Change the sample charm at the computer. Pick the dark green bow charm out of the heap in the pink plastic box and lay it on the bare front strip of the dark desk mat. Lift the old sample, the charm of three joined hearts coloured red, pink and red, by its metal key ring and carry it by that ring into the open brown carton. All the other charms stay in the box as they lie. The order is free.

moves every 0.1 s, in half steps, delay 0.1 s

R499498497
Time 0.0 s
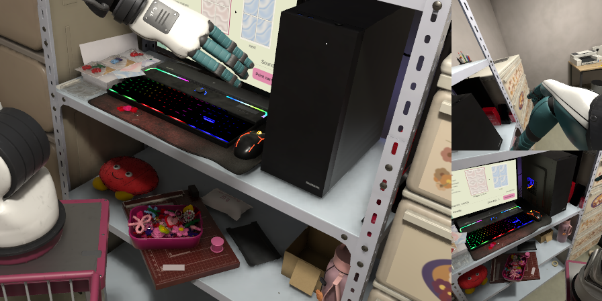C533 R502573433553568551571498429096t515488623i521606624m504606625r487607622e360530442

Rm500498500
Ri498500500m500481499r500489501
Ri496500500m500456485r500458494
Ri495500500m502444462r502436467
Rm502458456r503449447
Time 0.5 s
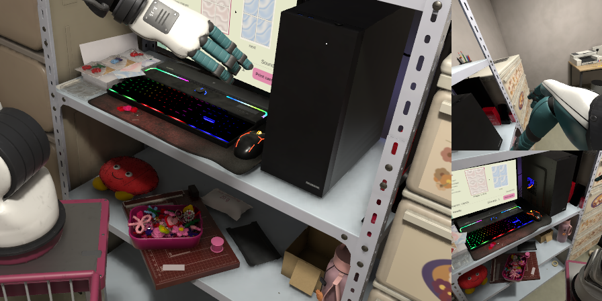C533 R502573433553568551571498429092t515488623i519606624m504585623r487591622e360530442

Ri498500500m502482468r502477457
Rr501496478
Rm500499494r500499493
Rt500501500i500499500m500500496r500500495
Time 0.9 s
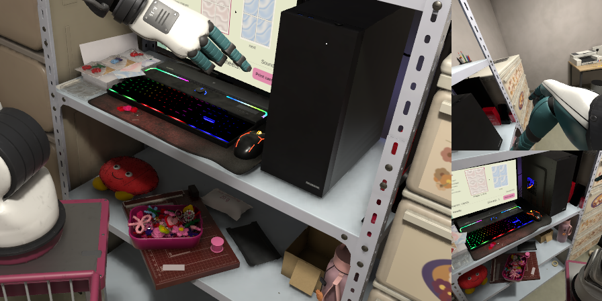C533 R502573433553568551571498429071t515488623i516605624m506544578r490540571e360530442

R501500511503496503500t500512501i500489501
R506506534508492509500t500514501i500488501
R508514559510486514500i499492501
R507520580513480517500t500510501i500489501m500500498r500500498
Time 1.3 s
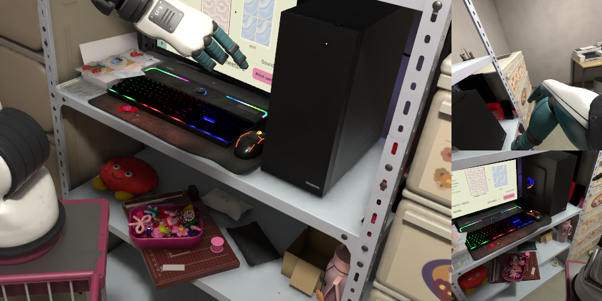C533 R503575439548568555574503432054t515500624i516594625m506544575r490540566e362529441

R505522592517476518500t500503500i500496499m500500499r500500499
R502524597515472518500t500508500i500494500
R495526599514468515500t500515498i500489500m500500497r500501498e549472449
R491528598513466511500t497499499i500501499m500500501r500500501e554472444
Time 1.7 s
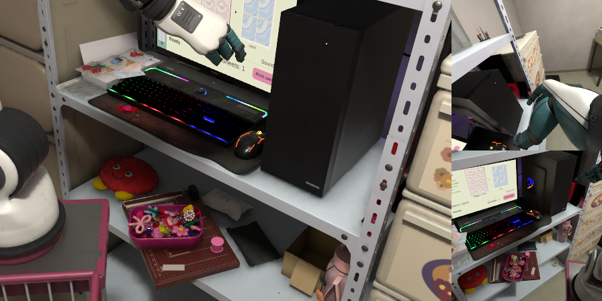C533 R503580460527567569583520448043t515508624i515587625m506544574r490540565e370523433

R487534597512464508500e564472441
R485540596509464505500t499490500
R483546596503462505500
R477548594498464506500
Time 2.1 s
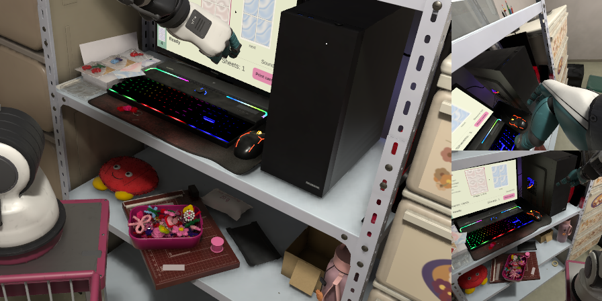C533 R500589482504563578592528473046t513505624i515588624m506544574r490540566e383518422

R475550589492466504500
R471554587487466502500
R468556584484466499500t501500500
R464556579483468494500
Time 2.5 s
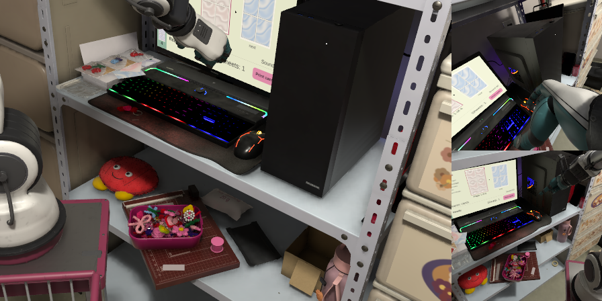C533 R493601502483569570596529495047t514504624i515589624m506544575r490540566e401513421

R460558571484470491500
R457562566484468486500
R455560559484470486500
R453560554486470485500
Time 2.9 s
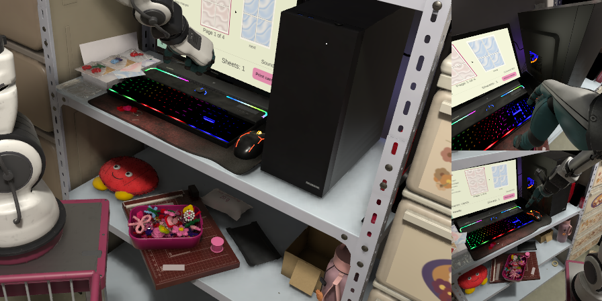C533 R485615517473579555596522515047t515504624i515589624m506544575r490540566e416512427

R453558548486470485500
R453554541488472485500
R455546536488472485500
R453544533489470484500
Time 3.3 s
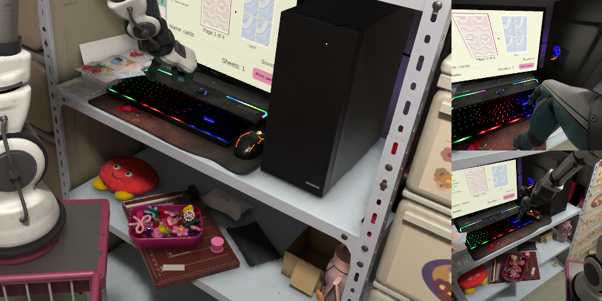C533 R475628527472587541593514533047t515504624i515589624m506544575r490540566e427513436

R452546530487470483500
R453544527487470483500e508510553
R454540525489470484500
R455538523489470484500
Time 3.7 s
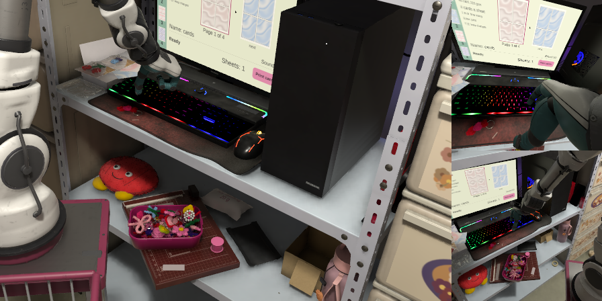C533 R465639533476594525584507553047t515504624i515589624m506544575r490540566e431515446

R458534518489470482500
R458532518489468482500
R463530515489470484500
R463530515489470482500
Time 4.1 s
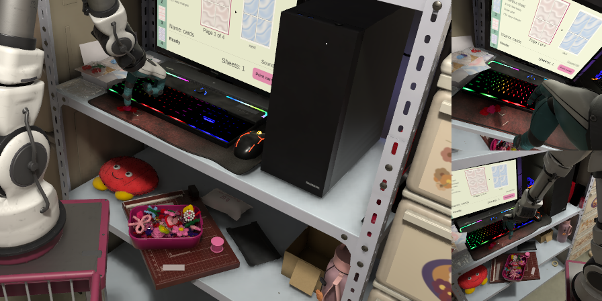C533 R458647536483598514573503569047t515504624i515589624m506544575r490540566e431518455

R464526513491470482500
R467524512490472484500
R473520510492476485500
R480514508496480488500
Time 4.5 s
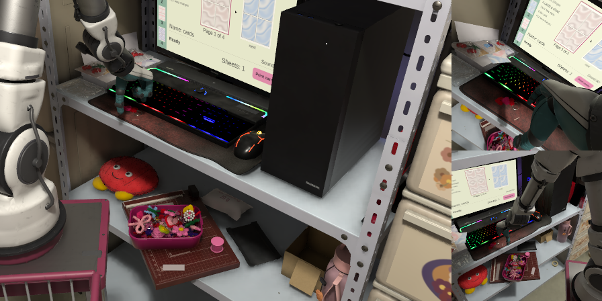C533 R450654540495600502554501584047t515504624i515589624m506544575r490540566e430521464

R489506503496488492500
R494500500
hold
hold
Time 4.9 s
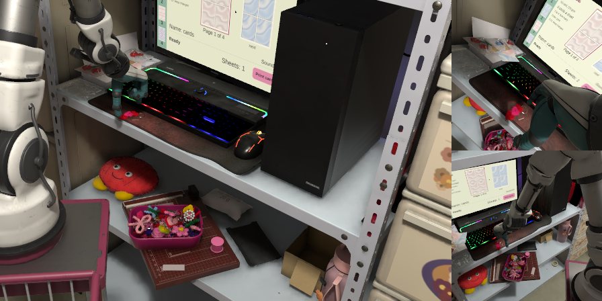C533 R448656541500600500547500588047t515504624i515589624m506544575r490540566e428522467

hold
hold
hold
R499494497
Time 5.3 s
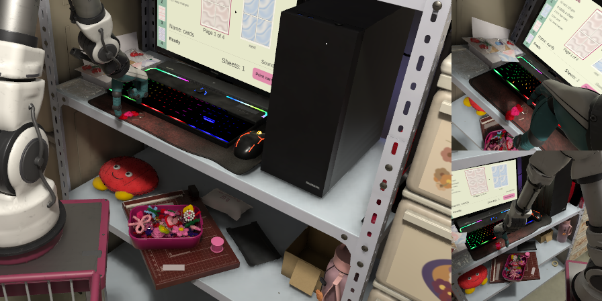C533 R448656541500600500548500588047t515504624i515589624m506544575r490540566e428522467

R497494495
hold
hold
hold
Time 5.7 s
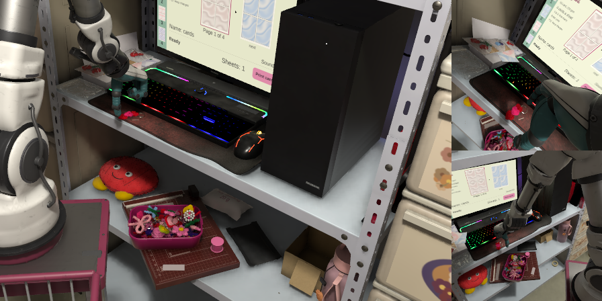C533 R448655541500600500548500588047t515504624i515589624m506544575r490540566e428522467

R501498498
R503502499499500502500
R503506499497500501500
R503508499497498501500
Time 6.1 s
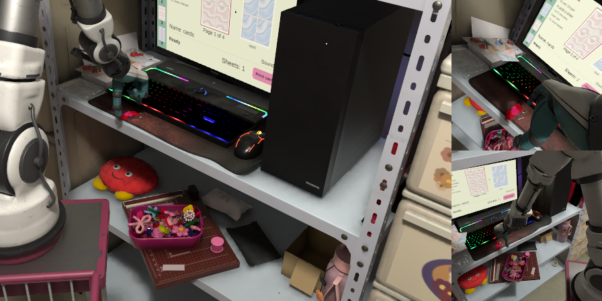C533 R449656541499600499548501588047t515504624i515589624m506544575r490540566e428522467

R503506499497498501500
R505506497497500501500
R505506497497500501500
R505508497497500501500
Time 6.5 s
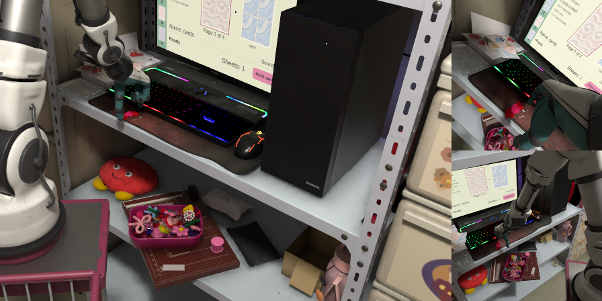C533 R450659541498600497547503588047t515504624i515589624m506544575r490540566e430523469

R503508499497500501500
R501506498
R499506497
R499508497
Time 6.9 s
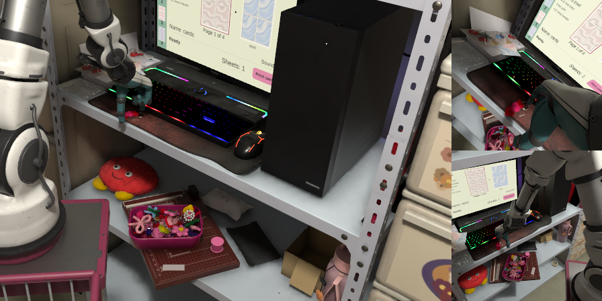C533 R451660541497600496547505588047t515504624i515589624m506544575r490540566e431524471

R499510497
R499508497
R499508497
R499508497
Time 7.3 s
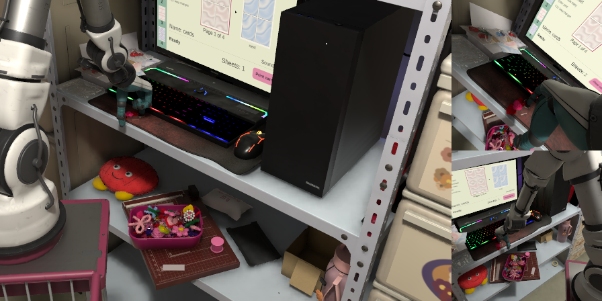C533 R451663541497600496547505588047t515504624i515589624m506544575r490540566e433526473

R498508499
R499496497
Ri500502501
hold
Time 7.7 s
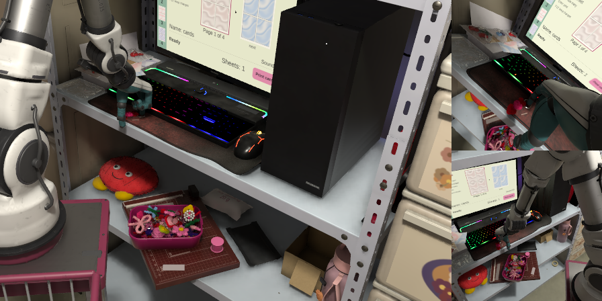C533 R451664541498600496547504588047t515504624i515589624m506544575r490540566e434526474

hold
hold
Ri499500499
R495498496
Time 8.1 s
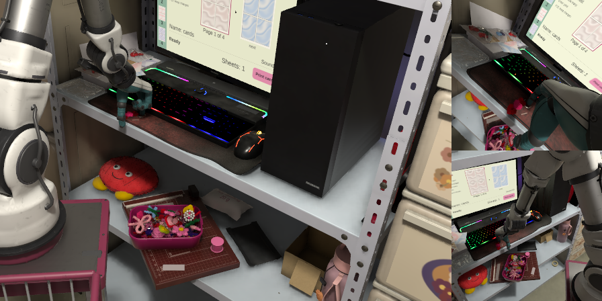C533 R451664541498600496547505588047t515504624i515589625m506544575r490540566e433526473

R489496494i500500499
R484496492
R480496489
R478496489
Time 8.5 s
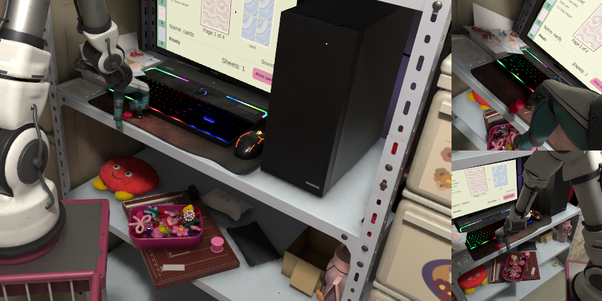C533 R449664540498600496547505588047t515504624i515589624m506544575r490540566e432526473

R480496489
R486496491
R491496495
R494490498
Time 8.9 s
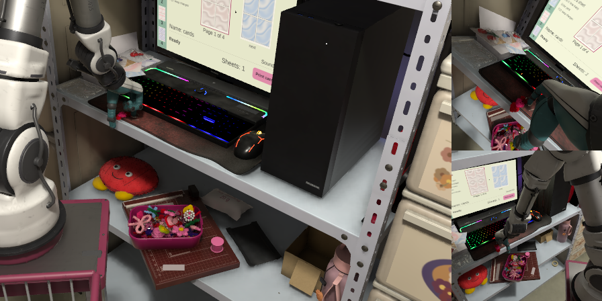C533 R445663538498600496547505588047t515504624i515589624m506544575r490540566e430525472

R498478499
R501476498
R501484498
hold
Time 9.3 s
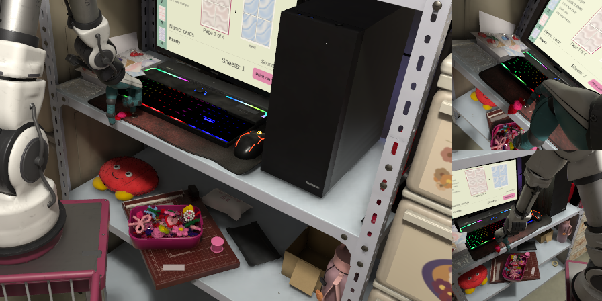C533 R445660538498600496547505588047t515504624i515589624m506544575r490540566e428523470

hold
R499498502501494498500t500501498i500497497
R502498507501484496500t501507492i501488484
R507498511500476494500t501511484
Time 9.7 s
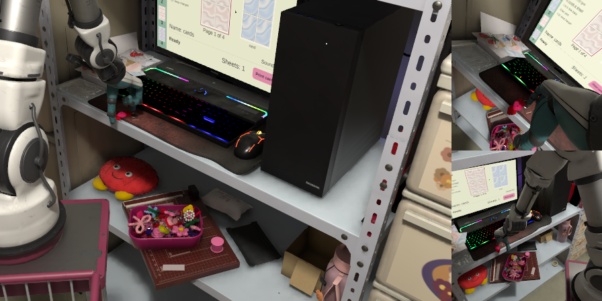C533 R445660539499600496544504590045t515505623i515587622m506544575r490540566e428523470

R508496513500470494500t501511485i501491489
R506496515502468494500t501510490i501492497
R508496515503466492500t501508497i501494500
R509496518503464492500t500505499
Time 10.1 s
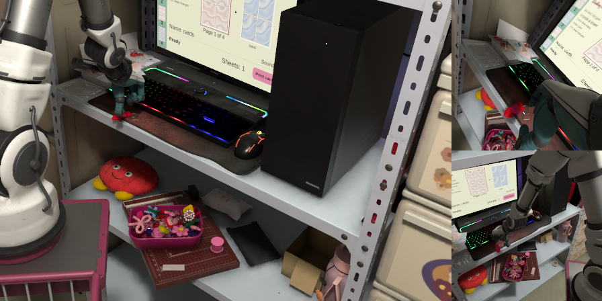C533 R447660542505600496523502597024t517519607i517572608m506544575r490540566e435524470

R510496516503466492500t500502500i500499500
R510496516503466492500t500501500
R508498515503466492500
R508500515502468494500i500498499m500500499
